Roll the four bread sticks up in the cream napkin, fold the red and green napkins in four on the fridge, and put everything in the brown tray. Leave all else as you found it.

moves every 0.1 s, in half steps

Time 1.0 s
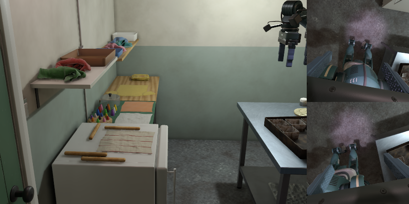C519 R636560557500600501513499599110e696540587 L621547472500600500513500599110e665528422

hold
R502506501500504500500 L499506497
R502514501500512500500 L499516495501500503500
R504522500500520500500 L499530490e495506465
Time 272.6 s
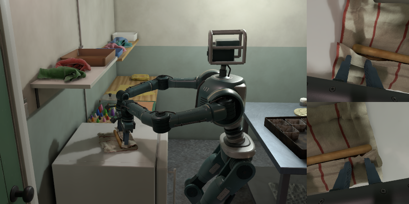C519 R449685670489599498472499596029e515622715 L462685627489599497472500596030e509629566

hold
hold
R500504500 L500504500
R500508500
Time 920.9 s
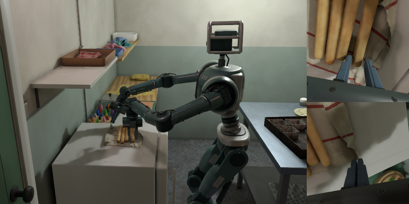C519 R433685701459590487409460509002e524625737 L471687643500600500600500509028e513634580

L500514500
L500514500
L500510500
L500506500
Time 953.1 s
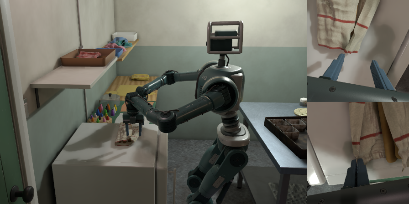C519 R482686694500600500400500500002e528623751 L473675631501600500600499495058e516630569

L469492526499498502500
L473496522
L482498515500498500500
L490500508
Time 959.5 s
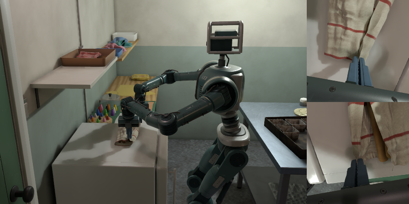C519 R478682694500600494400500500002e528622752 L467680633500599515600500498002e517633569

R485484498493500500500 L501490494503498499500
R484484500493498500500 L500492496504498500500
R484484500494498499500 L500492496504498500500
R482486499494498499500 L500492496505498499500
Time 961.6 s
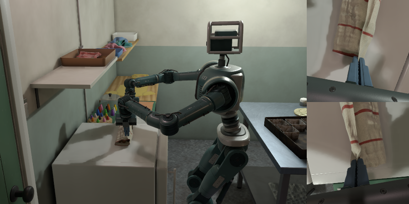C519 R463674694500597477400500498002e526621747 L463675631500597526600500502002e518632566

R483500502496500500500 L485500503503500499500
R483500502 L486500501
R485500503497500501500 L486500501503500502500
R484500500496500500500 L486500501
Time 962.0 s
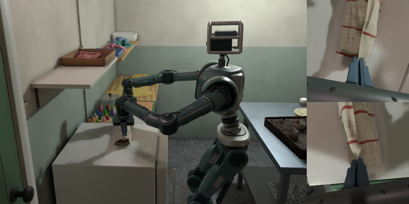C519 R460675695500597474400500497002e525621744 L460675632499596528600500502002e517632567

R484502500496500500500 L486502501503498499500
R483506502496502500500 L486506501503498499500
R483506502 L486508501504500500500
R485508503496500500500 L487508502
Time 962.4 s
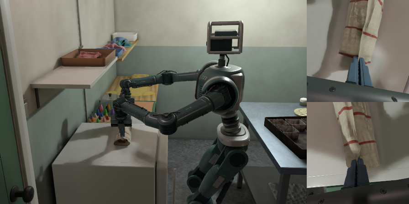C519 R456676695501596471400500498002e524621741 L457676632500595530600500502002e517632569

R486508501 L487508502502500501500
R487510502496500500500 L488510500502500501500
R488510500496500500500 L491512499504500500500
R489512503496500500500 L491512499504500500500
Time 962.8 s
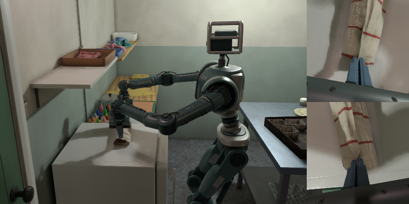C519 R453678695501595468400500498002e523622738 L455678632500595532600500502002e516633570

R490512501496500500500 L491514499504500500500
R493512500 L493512500
R495508501499500502500 L496508500
R497504501499500502500
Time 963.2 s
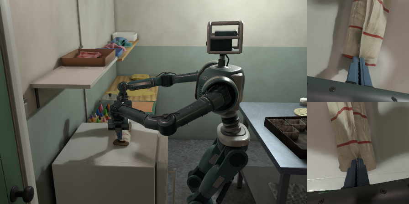C519 R452680695501594466400500498002e523623736 L454680632500594534600500502002e516634571

R499500502
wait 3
R500500500
hold
hold
L498502499
R497502501499502502500 L496502500
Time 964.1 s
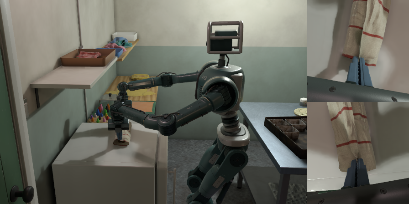C519 R452680695501594466400500498002e523624736 L454681632499594534600500502002e516634571

R496504500501502503500 L496504500
R496506502500502504500 L496506500
R496506500 L496506500
R495506501500502504500 L496506500
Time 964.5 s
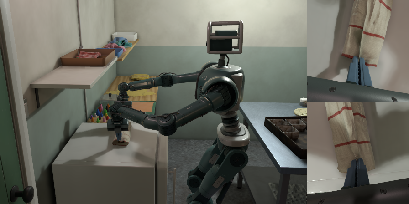C519 R451681695498594466400497499002e523624737 L453682632499594534600500502002e516634572

R496506500500502504500 L496506500
R496506502500502504500 L496506500
R496506502
R497504501501500503500 L497502501
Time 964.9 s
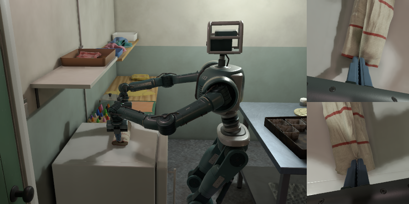C519 R450682695495594465400494500002e524625738 L452683632499594534600500502002e516635573

R497504501
hold
hold
hold
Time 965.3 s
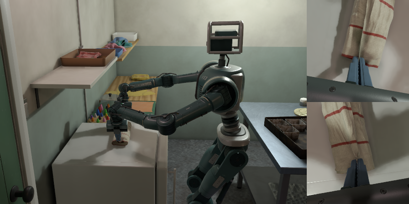C519 R450682695494594466400494500002e524625738 L452683632499594534600500502002e515635573

R496504500501502503510 L496502500500500500507
R490506501500502504516 L491504499500500500516
R486506501499502506500 L485502503
R483506502500504507500 L482500503501498503500
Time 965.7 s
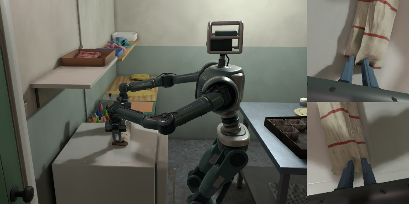C519 R448682696490593465401490501018e524625738 L449683633499594534600500502018e515635575

R477508503500504512500 L477502503501498505500
R475506504501504514500 L474504501500498507500
R478504506499504513500 L477500500501498505500
R483500509497504510503 L481496496501498505503
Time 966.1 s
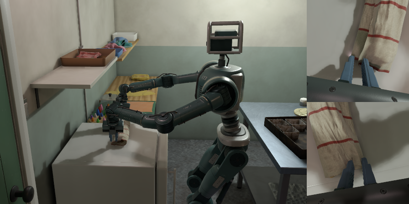C519 R443683697481592466402481505019e524626739 L445683633495594535600504504018e514634577

R490492513496504507500 L485492494502498504500
R494484515496502507504 L489488491503498502504
R497482517496500502500 L494486490504500500500
R502484517495498497504 L498486487505500499504
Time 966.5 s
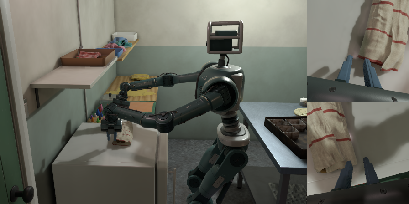C519 R442680700478590463402479506029e525626743 L443681631493593537600505504029e514633577

R508486514494498494500 L505486487505502499500
R514488513495498493504 L513486486505502496504
R518488513495496493500 L519486488505502496500
R521488512495496493505 L520488486505502496505
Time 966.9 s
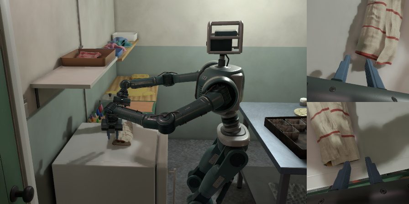C519 R445677703484590459401484505037e526625745 L445678628496591541600503503037e515633573

R520492509495496493500 L521492487506502494500
R518494508496496491505 L522494490506502494505
R518498508494496490500 L519498491506502497500
R517500507493496491505 L519500491505500499505
